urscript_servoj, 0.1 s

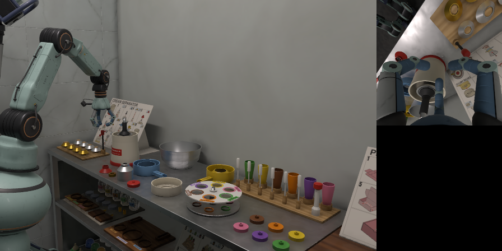R joints -24 17 99 -5 55 12, 426 191 178, 0 -1 -100, 97 26 0, 40, tips 0 -28 132, 24 14 132, -24 14 133. Torso joints 214. Base. Camera -517 -1433 567, 68 71 -20, 72 -69 1
servoj([-0.4231, 0.2902, 1.7354, -0.0959, 0.9611, 0.2096])
rq_move(183)
set_thumb([0.000, -0.028, 0.132])
set_index([0.024, 0.014, 0.132])
set_middle([-0.024, 0.014, 0.133])
set_torso([0.214])
set_base([0.000, 0.000, 0.0000])

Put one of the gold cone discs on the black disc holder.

servoj([-0.4916, 0.3383, 1.7806, -0.1092, 0.8712, 0.2927])
rq_move(184)
set_middle([-0.025, 0.014, 0.133])
